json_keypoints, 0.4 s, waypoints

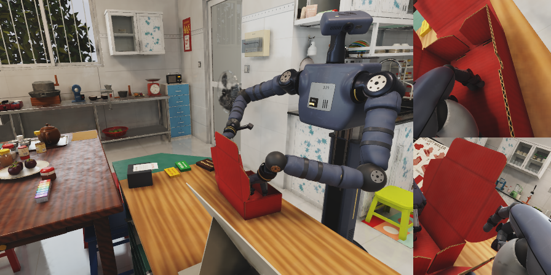R 491 -178 874, 34 49 -80, 71 42 56, 43, tips 15 7 118, 15 86 120, 7 44 74, -10 40 66, -21 39 59. L 485 41 758, 0 3 -100, -16 99 2, 90, tips 15 5 124, 23 -98 125, 6 -102 125, -10 -40 66, -21 -39 59. Base. Camera 1054 769 1299, -42 -86 -29, -89 45 -3
{"right": {"points": [449.5, -237.1, 970.1, 468.3, -191.0, 856.5, 513.2, -164.8, 892.0], "thumb": [15.1, 7.0, 118.4], "index": [14.8, 86.4, 120.3], "middle": [6.5, 43.7, 73.7], "ring": [-9.9, 40.1, 65.8], "little": [-21.3, 38.9, 59.5]}, "left": {"points": [484.9, 38.4, 878.2, 476.6, 95.8, 759.6, 494.2, -12.9, 756.9], "thumb": [14.8, 4.9, 124.5], "index": [23.4, -98.2, 125.5], "middle": [6.3, -102.3, 125.0], "ring": [-9.6, -40.5, 66.1], "little": [-21.4, -39.5, 59.5]}, "base": [0.0, 0.0, 0.000]}

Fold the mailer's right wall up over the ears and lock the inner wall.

{"right": {"points": [481.5, -215.8, 982.8, 511.5, -165.1, 873.6, 555.9, -145.6, 912.6], "thumb": [16.5, 8.8, 118.5], "index": [14.8, 86.3, 120.5], "middle": [6.5, 43.7, 74.5], "ring": [-10.0, 40.1, 66.3], "little": [-21.6, 39.3, 59.3]}, "left": {"points": [484.9, 39.7, 870.3, 476.7, 92.2, 753.0, 491.7, 0.4, 747.9], "thumb": [14.8, 5.0, 124.4], "index": [23.4, -98.6, 125.6], "middle": [6.3, -88.4, 125.9], "ring": [-9.6, -40.6, 65.5], "little": [-21.5, -39.5, 58.0]}, "base": [0.0, 0.0, 0.001]}
